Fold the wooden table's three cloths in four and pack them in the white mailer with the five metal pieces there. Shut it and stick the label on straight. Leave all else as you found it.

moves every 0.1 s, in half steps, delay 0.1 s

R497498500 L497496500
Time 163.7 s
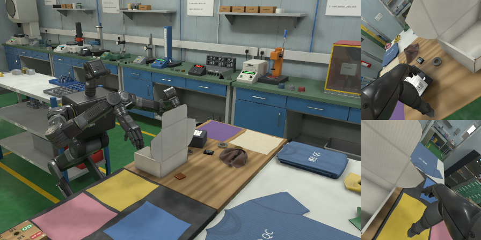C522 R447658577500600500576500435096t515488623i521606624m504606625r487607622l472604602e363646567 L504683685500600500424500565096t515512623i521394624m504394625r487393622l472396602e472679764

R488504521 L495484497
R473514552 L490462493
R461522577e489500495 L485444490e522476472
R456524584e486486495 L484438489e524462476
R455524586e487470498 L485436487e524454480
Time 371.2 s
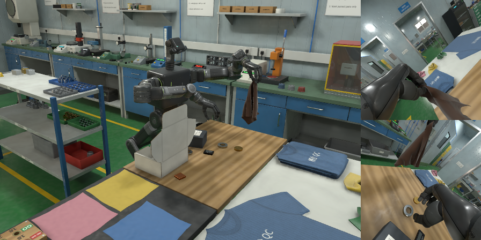C522 R551666684521598498597479491034t515522625i521571625m504571625r487572621l473573609e451618645 L622616714524591465448542574000t515461625i522448626m505448626r487453621l472451610e604624816

hold
hold
hold
hold
hold
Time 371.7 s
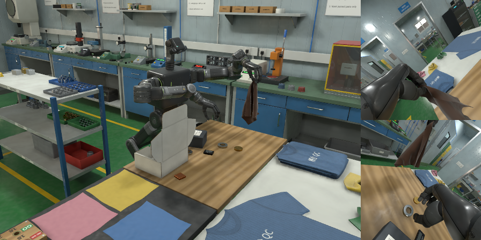C522 R551666684521598498597479491034t515522625i521571625m504571625r487572621l473573609e451618645 L622616714524591465448542574000t515461625i522448626m505448626r487453621l472451610e604624816

hold
hold
hold
hold
hold
hold
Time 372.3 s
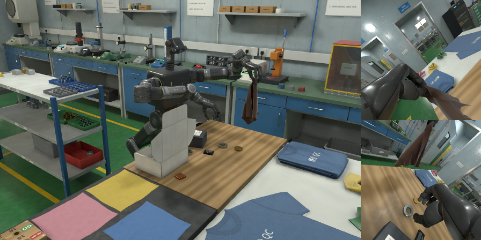C522 R551666684521598498597479491034t515522625i521571625m504571625r487572621l473573609e451618645 L622616714524591465448542574000t515461625i522448626m505448626r487453621l472451610e604624816

hold
hold
hold
hold
hold
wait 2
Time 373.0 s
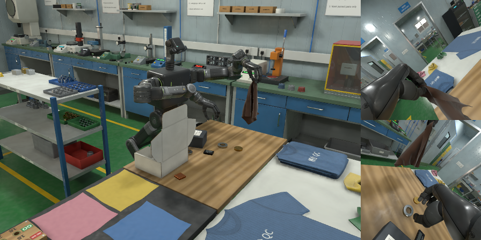C522 R551666684521598498597479491034t515522625i521571625m504571625r487572621l473573609e451618645 L622616714524591465448542574000t515461625i522448626m505448626r487453621l472451610e604624816

R512496501504502501500t500498500i500502500m500502500r500502500l500502500
R526494501512506501500
R542494500517510500500e537494504
R550494501522514500500
R553492501524516500500
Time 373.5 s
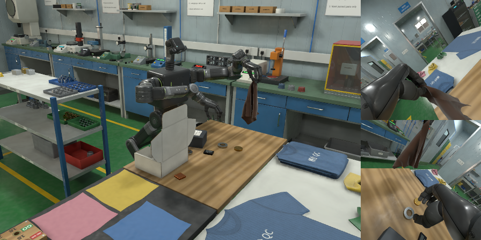C522 R557665684520598505597481485037t515521625i521573625m504573625r487574621l472575609e456617646 L622616714524591465448542574000t515461625i522448626m505448626r487453621l472451610e604625816

R552492502524516500500
R549492503523516499500
R549494503523514499500
R548494504524514500500
R548496504524516500500
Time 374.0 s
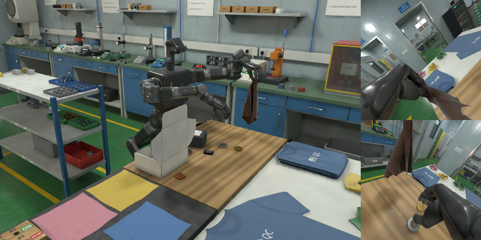C522 R569664685522596520594485471037t515521625i521573625m504573625r487574621l472575609e464618647 L622616714524591465448542574000t515461625i522448626m505448626r487453621l472451610e604624816

R544496506524516500500
R544496506524516497500
R540496506522516496500
R537498506520518492500
R534498507520518492500e523512506
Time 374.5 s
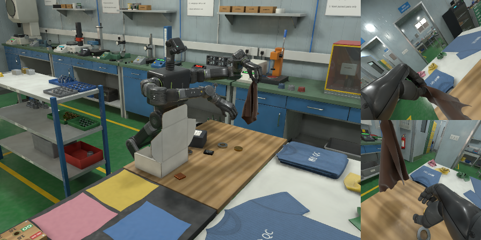C522 R580664687526590536590492457037t515521625i521573625m504573625r487574621l472575609e473621648 L622616714524591465448542574000t515461625i522448626m505448626r487453621l472451610e604624816

R534498507519518491500
R534498507519518491500
R533498508520518489500
R530500509521518490500
R532500510521518490500
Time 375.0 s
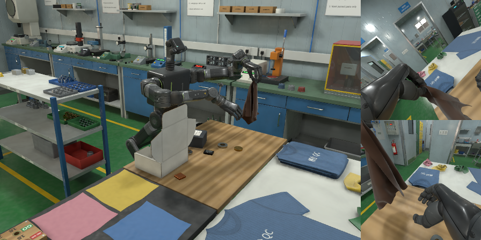C522 R590663689538581545582494443037t515521625i521573625m504573625r487574621l472575609e478626650 L622616714524591465448542574000t515461625i522448626m505448626r487453621l472451610e604625816

R532500513520520492500
R535500517520520492500
R536498522519516491500
R538500529516514491500
R542502537510510492500e549520527
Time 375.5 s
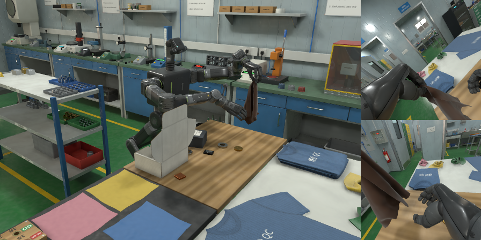C522 R599663692550570551572499430037t515521625i521573625m504573625r487574621l472575609e484633652 L622616714524591465448542574000t515461625i522448626m505448626r487453621l472451610e604624816

R547506545506508495500e553514532
R542506541502506497500
R532506535502504497500
R516500519
hold
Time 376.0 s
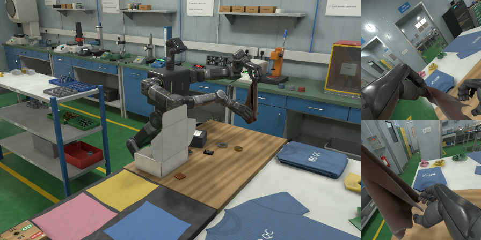C522 R610664701556565551567500426037t515521625i521573625m504573625r487574621l472575609e495636658 L622616714524591465448542574000t515461625i522448626m505448626r487453621l472451610e604624816

hold
hold
hold
hold
hold
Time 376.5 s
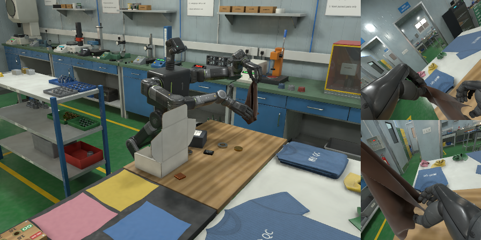C522 R610665702557564551567500426037t515521625i521573625m504573625r487574621l472575609e496637659 L622616714524591465448542574000t515461625i522448626m505448626r487453621l472451610e604624816

R495498497
hold
hold
hold
hold
hold
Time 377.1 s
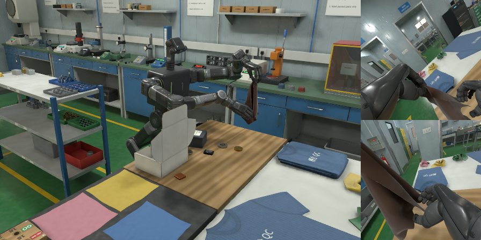C522 R610665702557564551567500426037t515521625i521573625m504573625r487574621l472575609e496637659 L622616714524591465448542574000t515461625i522448626m505448626r487453621l472451610e604624816

hold
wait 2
Rt500504500i500498500m500498500r500498500l500499500
Rt500506500i500496500m500495500r500495500l500496500
Rt500506500i500496500
Rt500506500i500496500m500495500r500495500l500495500
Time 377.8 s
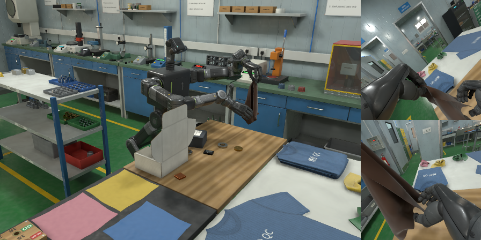C522 R610665702557564551567500426031t515525625i521571625m504570625r487571621l472573609e496637659 L622616714524591465448542574000t515461625i522448626m505448626r487453621l472451610e604624816

Rt500505500i500496500m500495500r500495500l500495500
Rt500505500i500496500m500495500r500495500l500495500
Rt500505500i500496500m500495500r500495500l500495500
Rt500505500i500496500m500495500r500495500l500494500
Rt500505500i500496500m500495500r500495500l500494500
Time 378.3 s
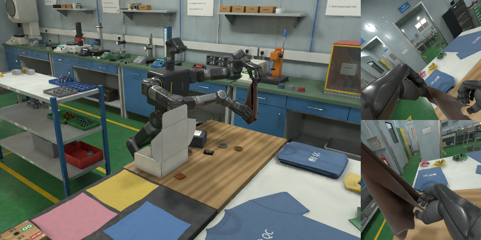C522 R610665702557564551567500426016t515532625i521565625m504563625r487564621l472566609e496637659 L622616714524591465448542574000t515461625i522448626m505448626r487453621l472451610e604624816

Rt500505500i500495500m500495500r500495500l500494500
Rt500505500i500495500m500495500r500495500l500494500
Rt500505500i500495500m500495500r500495500l500494500
Rt500505500i500495500m500495500r500495500l500494500
Rt500506500i500495500m500494500r500495500l501494500
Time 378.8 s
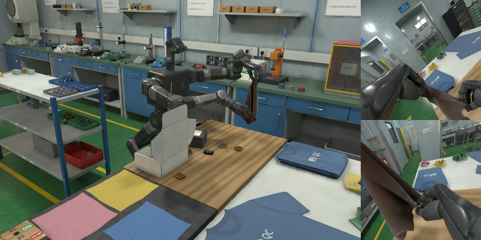C522 R610665702557564551567500426002t515539625i521558625m504555626r487556622l472556610e496637659 L622616714524591465448542574000t515461625i522448626m505448626r487453621l472451610e604624816

Rt500506500i500495500m500494500r500495500l501494500
Rt500507499i500494499m500494499r500495500
Rt500505499i500493499m500494499r500495500
Rt500504498i500492498
hold
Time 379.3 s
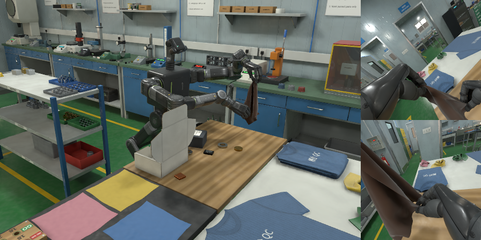C522 R610665702557564551567500426000t515539626i521553626m503550627r487548622l473549610e496637659 L622616714524591465448542574000t515461625i522448626m505448626r487453621l472451610e604624816

Rt501515496m501495497
Rt502525493i499492497m501494497
Rt503532488i498488494m501492495
Ri498487494
hold
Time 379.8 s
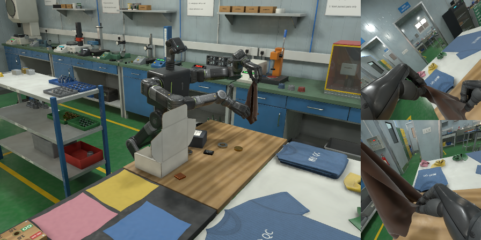C522 R610665702557564551567500426000t514542626i520553626m503551627r487547622l473549610e496637659 L622616714524591465448542574000t515461625i522448626m505448626r487453621l472451610e604624816

Rt504528489
hold
hold
hold
hold
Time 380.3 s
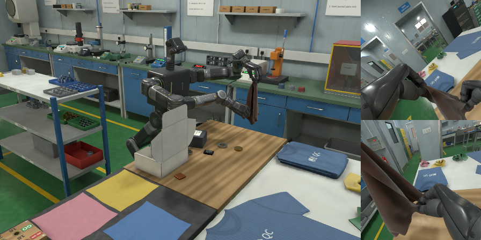C522 R610665702557564551567500426000t513542626i520554626m502551627r487547622l473549610e496637659 L622616714524591465448542574000t515461625i522448626m505448626r487453621l472451610e604624816

R495490489494500501500 L505500503499498502500
R493482478491498503500 L513502509499496504500
R490470466484496506500 L524506514500494507500
R489464460481494506500 L529510515501494508500
R487458459478494507500 L531514515503492509500
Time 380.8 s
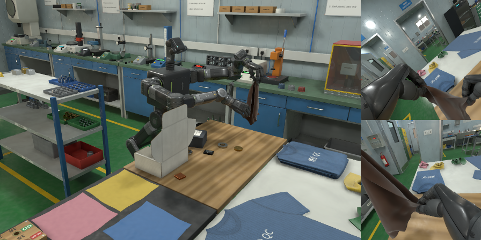C522 R609661697554569547568496427000t513542626i520554626m502551627r487547622l473549610e495634658 L625617716522591466445540573000t515461625i522448626m505448626r487453621l472451610e604625817

R487458462477494506500e489446495 L530516513502492511500
R489454463477494506500e494448498 L528518512500492510500
R491452467477496506500e493452500 L526520511499492509500
R492450470478496507500 L526522508500492510500
R492446473477496506500 L523524506499492512500
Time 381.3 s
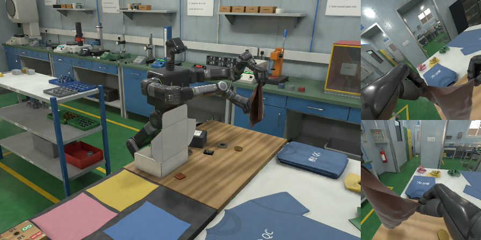C522 R607652688549580536572487432000t513542626i520554626m502551627r487547622l473549610e492622657 L633622719516593468437535569000t515461625i522448626m505448626r487453621l472451610e604627819

R496446475477496506500 L520526502499492512500
R496444478477496506500 L517528500499492512500e499506504
R497442483478496504500 L514528498500490510500
R498444486478498504500 L511530498499490509500
R500452490482498502500 L505526496499492509500
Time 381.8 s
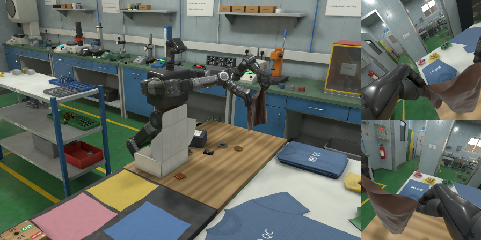C522 R606639682544587521575478437000t513543626i520554626m502551627r487547622l473549610e492612659 L638630719509594468429528564000t515461625i522448626m505448626r487453621l472451610e604628819

R500462493486498502500 L503520495
R498478496 L500510497499498504500
L498502499
hold
hold
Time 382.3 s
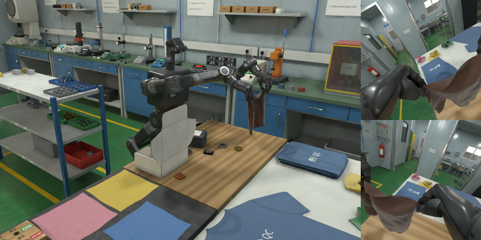C522 R606634681542590515576474440000t513543625i520554626m502551627r487547622l473549610e493608661 L639634719506594468426526562000t515461625i522448626m505448626r487453621l472451610e604630819

hold
hold
L495496497
hold
hold
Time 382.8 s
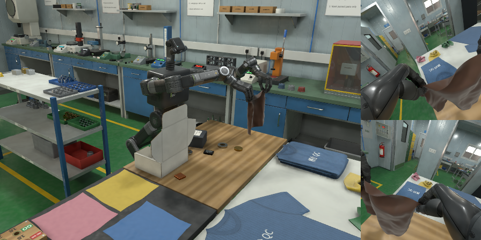C522 R606634681542590515576474440000t513543625i520554626m502551627r487547622l473549610e493608661 L639633718506594468426526562000t515461625i522448626m505448626r487453621l472451610e604630818

hold
hold
hold
hold
hold
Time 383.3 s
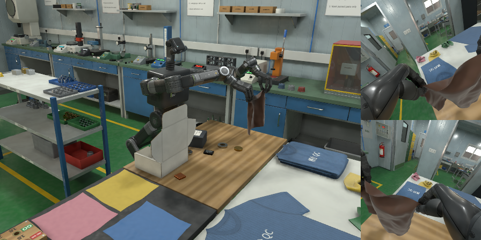C522 R606634681542590515576474440000t513543625i520554626m502551627r487547622l473549610e493608661 L639633718506594468426526562000t515461625i522448626m505448626r487453621l472451610e604630818

hold
hold
hold
hold
hold
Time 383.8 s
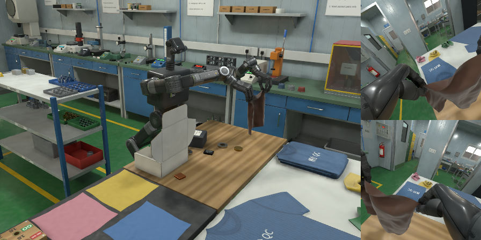C522 R606634681542590515576474440000t513543625i520554626m502551627r487547622l473549610e493608660 L639633718506594468426526562000t515461625i522448626m505448626r487453621l472451610e604630818

hold
hold
hold
hold
hold
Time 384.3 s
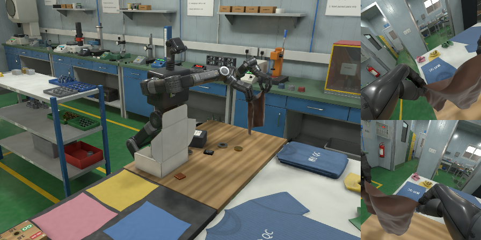C522 R606634681542590515576474440000t513543625i520554626m502551627r487547622l473549610e493608661 L639633718506594468426526562000t515461625i522448626m505448626r487453621l472451610e604630818

hold
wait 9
R497498498 L497498500
R495498497 L498498503
L499498504
R493496495e496494499 L499496504
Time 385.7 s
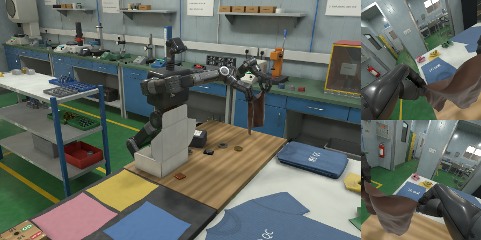C522 R606634680542590515576474440000t513543625i520554626m502551627r487547622l473549610e493608660 L639633718506594468426526562000t515461625i522448626m505448626r487453621l472451610e604630818

L500496503
R493496495 L500496503
R492498497 L500498503
L499498504
R492498497 L499498504
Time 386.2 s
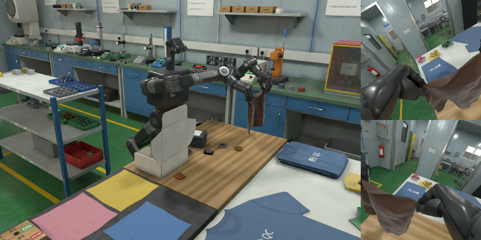C522 R606634679542590515576474440000t513543625i520554626m502551627r487547622l473549610e492607660 L639633719506594468426526562000t515461625i522448626m505448626r487453621l472451610e604630819

L499496504
R493498495
L500496503
R493498495 L500496503
R493496495 L499496504
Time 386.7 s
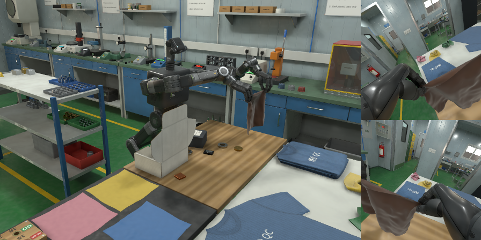C522 R605634679542590515576474440000t513543625i520554626m502551627r487547622l473549610e491607660 L640633720506595468426526562000t515461625i522448626m505448626r487453621l472451610e604630820

R493496495 L499496504
R493496495
L499498502
hold
hold
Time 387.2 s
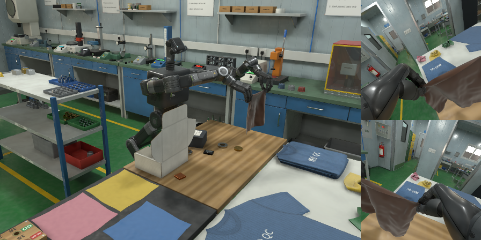C522 R604633678542590515576474440000t513543625i520554626m502551627r487547622l473549610e491607659 L641633721506594468426526562000t515461625i522448626m505448626r487453621l472451610e604630820

hold
hold
R496498499
hold
hold
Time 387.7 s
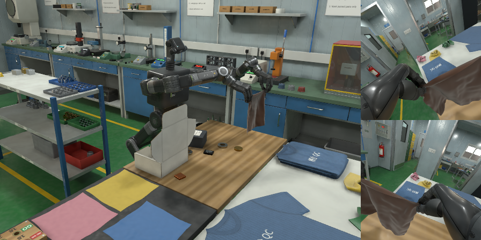C522 R604633678542590515576474440000t513543625i520554626m502551627r487547622l473549610e491607659 L641633721506594468426526562000t515461625i522448626m505448626r487453621l472451610e604631820

hold
hold
R506498487497500498500 L506496487498500496500
R517498475492502497500 L517498475497500493500
R529500462489502495500 L527500461495498489500
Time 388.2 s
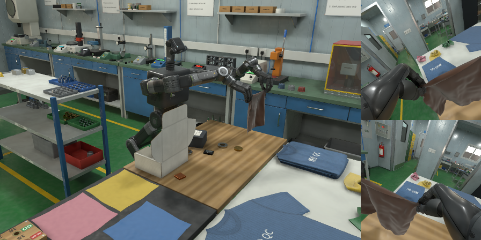C522 R605633677542590514576474440000t513543625i520554626m502551627r487547622l473549610e491607659 L641633720506594467426527562000t515461625i522448626m505448626r487453621l472451610e604631820

R534502458486502492500 L533504457496498488500
R536504459486502492500 L533504457495498487500
R534506465484502491500e524504514 L532506461493500485500
R532516469485502494500e524508514 L530516467493498485500
R530528475485504494500 L528528473495498487500
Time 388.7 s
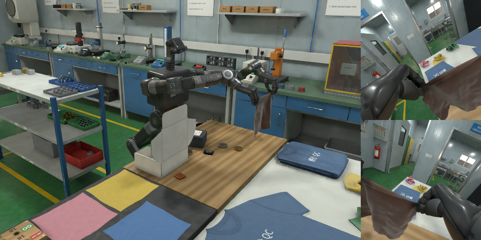C522 R613635668546589504573464442000t513543625i520554626m502551627r487547622l473549610e495609661 L649634710515592464429536560000t515461625i522448626m505448626r487453621l472451610e605632812

R524544480485506497500 L523544477496498488500
R516550487485506497500 L514550483496498488500
R498552499487504501500 L497554498500496490500e498524513
R482550515489504505500 L479550512502496494500
R468544524491506506500 L470544523503498495500
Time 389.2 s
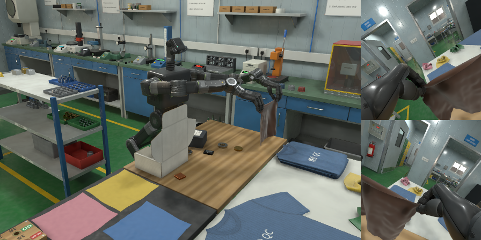C522 R618646663547588491571456445000t513543625i520553626m502551627r487547622l473549610e500615663 L654646706525589462431544558000t515461625i522448626m505448626r487453621l472451610e604639812

R465540529492506504500 L464540526502498497500
R462538530493504503500e493508493 L461538529502498497500
R461536529e490506490 L459534530502498497500
R458532532497502500500 L457532531
R457532533496502502500 L457532531502500497500
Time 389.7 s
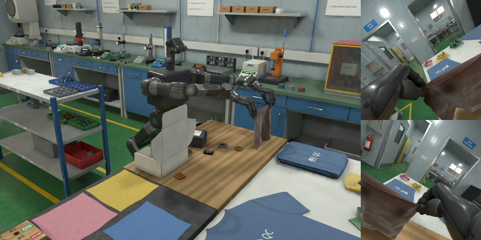C522 R611655669545588484570455445000t513543625i520554626m502551627r487547622l473549610e498617661 L647655712529589464432545557000t515461625i522448626m505448626r487453621l472451610e603643819

R457532533496502502500 L457532533
R458532532496502502500 L458530532501498498500
R458536532e496514495 L459534530501498498500
R461536531497502500500e498512496 L461534529
R462536530497502500500e498514496 L461538529502500497500
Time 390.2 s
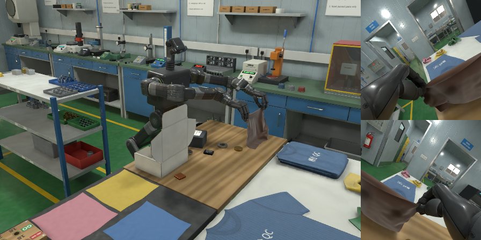C522 R602664677543588481570454445000t513543625i520554626m502551627r487547622l473549610e496620659 L638663720531588465432546557000t515461625i522448626m505448626r487453621l472451610e601647829

R463538528496502502500e500518497 L461538529
R463536528e501518498 L463538528501498498500
R462540527496502502500e503520500 L463538528501498498500
R463540528e504520501 L463538528
R463538528497502500500e507518505 L463536528501500498500
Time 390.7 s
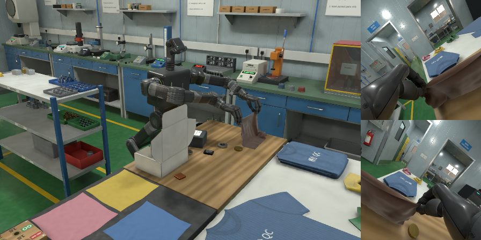C522 R593673684542588478569453445000t513543625i520554626m502551627r487547622l473549610e496624659 L629673727533588466432547557000t515461625i522448626m505448626r487453621l472451610e598650837

R463540528497502500500 L463540528501498498500
R462540530 L462540527501498496500
R465542529496500499500 L463542525
R466542528496500499500 L464542526501500496500
R466544528496502499500e513526509 L464542526
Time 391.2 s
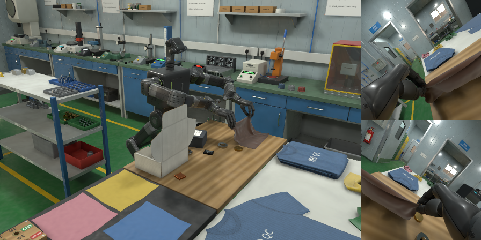C522 R585683691542587476569452446000t513543625i520554626m502551626r487547622l473549610e497630660 L621683734535588467433548556000t515461625i522448626m505448626r487453621l472451610e595653843

R464542526496502499500 L464542526501498496500
R464540526 L464540526
R463540528496502499500 L464542526501498496500
R463540528496502499500 L463540528e486506520
R462540530496502499500 L462538530498500496500e486504520
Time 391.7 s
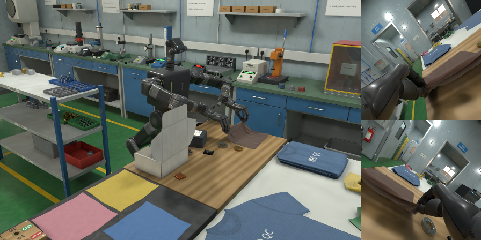C522 R578693698542586472568450447000t513543625i520554626m502551626r487547622l473549610e500637662 L613693741538587467434550556000t515461625i522448626m505448626r487453621l472451610e591656848

R462538530496502499500e518530520 L462536530498500496500
R462536530494502498500 L462536530498500496500
R467528526 L466528525
R475520519497502500500e502534511 L475520519498500499500
R486510510 L484510509
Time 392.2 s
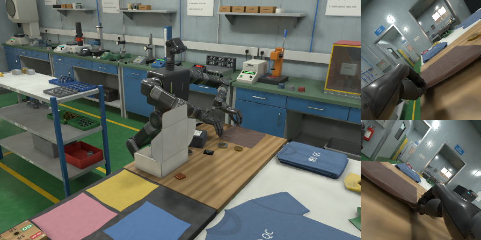C522 R569703705542585468567447448000t513543625i520553626m502551626r487547622l473549610e503645666 L605702748540585466435553555000t515461625i522448626m505448626r487453621l472451610e588658853

R493504503
hold
hold
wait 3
L500500500
hold
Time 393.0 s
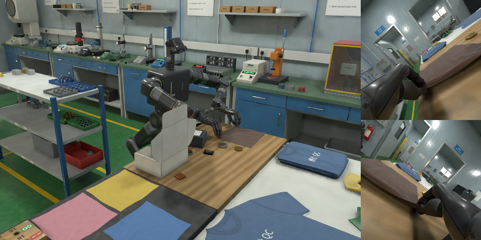C522 R568704706542585467567447448000t513543625i520553626m502551626r487547622l473549610e503648667 L604704749540585466435553555000t515461625i522448626m505448626r487453621l472451610e587658854

L500500500
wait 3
Rt504522492i500489496m502493497r500502500l499502500 Lt503476490i498513495m500506496r500498501l500498500
Rt502507497i501497498m501502498r500508500l499507500 Lt501490496i498503498m499499498r500492501l499493500
Rt502493498i501506499m502509499r500510500l500513500 Lt500504499i499493500m499493499r500490500l500489500
Rt501489499i500508500m502511500r500513501l500511500 Lt500507500i499488501m500492500r500485501l500486501
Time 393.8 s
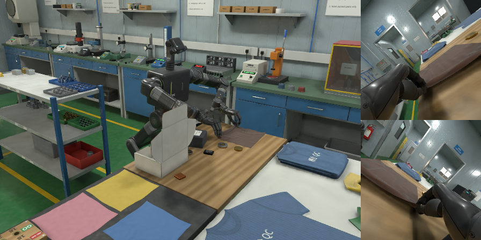C522 R568704706542585467567447448000t514543625i521554626m502553626r487551622l472553610e503648667 L604704749540585466435553555000t515461625i522447626m504446625r487449622l472447609e587658854

Rt501488498i500508499m502509499r500509500l500506499 Lt501509500i499490499m500492500r500491500l501493500
Rt500492500i500504500m500504500l500504500 Lt500506500i500495499m500496500l501495499
Rt500498500 Lt500502500i500500499m500499500
Rm500499500 Ll500498500
Rm500499500
hold
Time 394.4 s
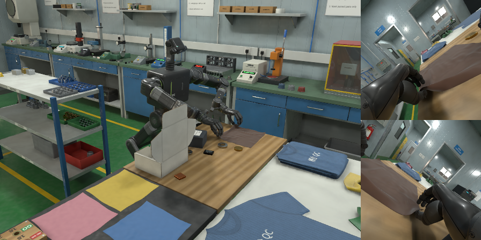C522 R568704706542585467567447448014t515532624i521562625m504562625r487562622l472564610e503648667 L604704749540585466435553555015t515468625i521438625m504438625r487438622l473436609e587658854

hold
R496500502503500502500t500496500i500504500m500505500r500504500l500505500 L494498501503500502500t500503500i500496500m500496500r500496500l500496500
R492500504505500506500t500492500i500507500m500508500r500508500l500508500 L491500503505500506500t500507500i500492500m500492500r500492500l500492500
R490502508508500510500i500507500 L488502506509500511500t500507500i500493500m500493500
R487502508510500514500 L487502508511500512500
R489502509511500515500 L487500508512500514500
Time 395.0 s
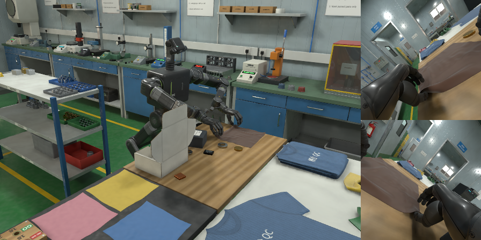C522 R567705707538588470569452446028t515525624i521568625m504569625r487570622l472571610e503648666 L602705750536588469433547557028t515474625i521431625m504431625r487431622l473429609e587657854

R487500508513500516500 L487500505512500514500
R487498508513500516500 L488500506514500515500
R487498508511500515500 L488498506513500516500
R490496508511500515500e496490495 L489496509513500516500
R490498508511500515500e497488493 L488496506511500515500
